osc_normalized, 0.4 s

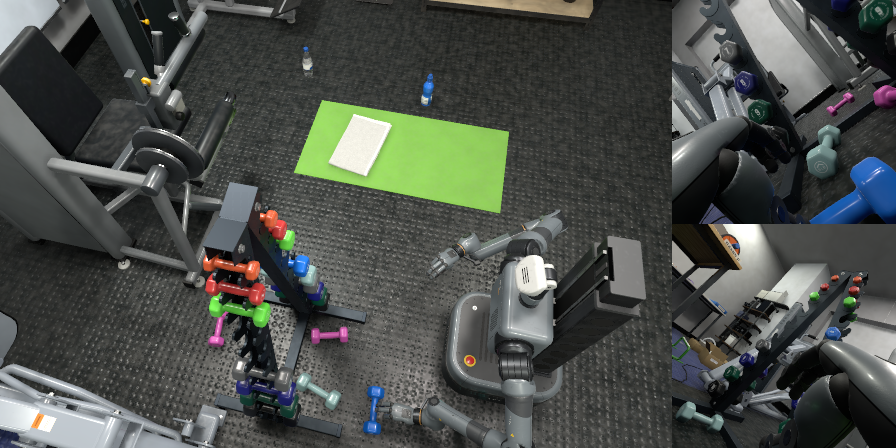R 349 -186 356, 52 58 -63, 41 48 78, 50, tips 17 14 123, 27 80 124, 6 79 124, -13 40 66. L 450 366 125, 61 5 -79, -79 -7 -62, 58, tips 17 -9 124, 27 -83 125, 6 -84 125, -13 -40 67. Base. Camera 498 724 2234, 15 -49 -86, -97 -23 -4

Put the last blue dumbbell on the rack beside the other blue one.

[0.000, 0.000, 0.000, 0.000, 0.000, 0.000, -0.03, 0.000, 0.000, 0.000, 0.000, 0.000, 0.000, 0.000, 0.000, 0.000, 0.000, 0.000, 0.000, 0.000, 0.000, 0.000, 0.000, 0.000, 0.000, 0.10, 0.000, -0.029, -0.004, -0.004, 0.033, -0.004, 0.000, 0.027, -0.003, -0.001, -0.003, -0.009, 0.000, 0.000, 0.000]
